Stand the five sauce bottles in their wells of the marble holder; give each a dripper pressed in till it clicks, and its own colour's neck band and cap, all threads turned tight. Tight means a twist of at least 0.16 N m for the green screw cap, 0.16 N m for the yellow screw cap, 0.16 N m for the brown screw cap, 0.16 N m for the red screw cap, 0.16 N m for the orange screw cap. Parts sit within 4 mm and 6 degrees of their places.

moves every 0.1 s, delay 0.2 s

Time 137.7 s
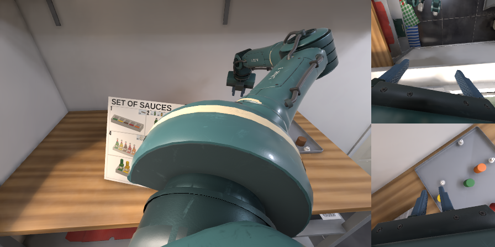C536 R563600434515588544595499469028e559529339 L382543208500600500475500403110e423500145 E424536

R507550502502507499500
R502542501502505499500
R499524500501503500500
hold
R500500499
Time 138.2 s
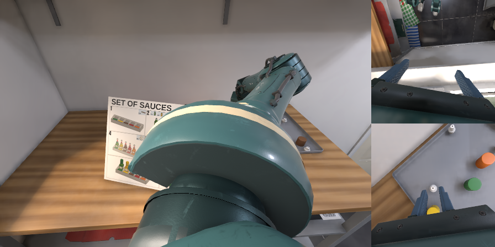C536 R571625436521587545591500458028e554542345 L382543208500600500475500403110e423500145 E424536

hold
R500501501500500500492
R502504505
R503507509
R503510509
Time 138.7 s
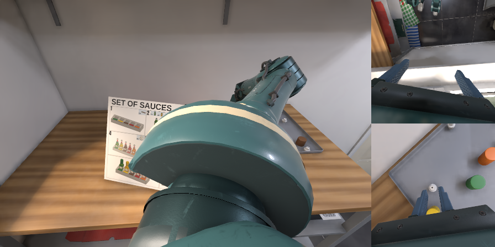C536 R571627436522587545590500456022e554543346 L382543208500600500475500403110e423500145 E424536

R502511507
R501512504
R500512502
hold
R500503500
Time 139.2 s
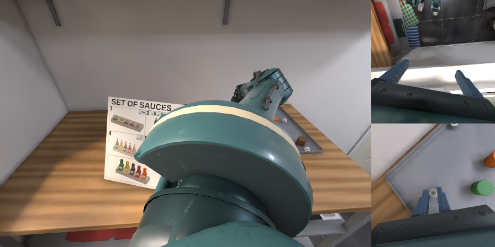C536 R572632440522587545590500457020e550551348 L382543208500600500475500403110e423500145 E424536

hold
hold
hold
R500500500500500500488
hold
hold
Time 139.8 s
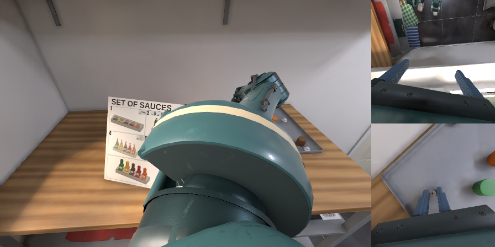C536 R572634440522587545590500456020e549552349 L382543208500600500475500403110e423500145 E424536

hold
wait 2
R500488500
R498476500
R489467500500498499500e509473495 Le500500501
R476466501500496500500
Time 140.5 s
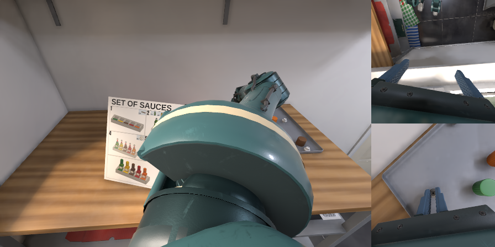C536 R572633440522587545590500456012e550551348 L382543208500600500475500403110e423500145 E424536

R461468502500494500500
R451474502500494500500
R443481502500494500500
R442486502500494501500e492489503
R441488502500493501500e491495505
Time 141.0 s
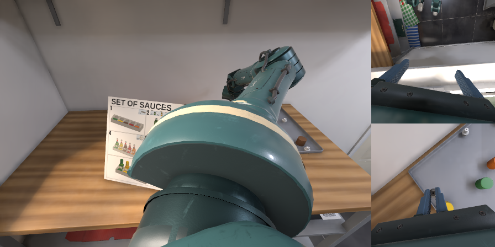C536 R558616440519586546593499463012e551536347 L382543208500600500475500403110e423500145 E424536

R442487502500493500500e490497505
R442487501500494500500e488500507
R442487500500494500500
R442488497500494500500
R443488493500494500500
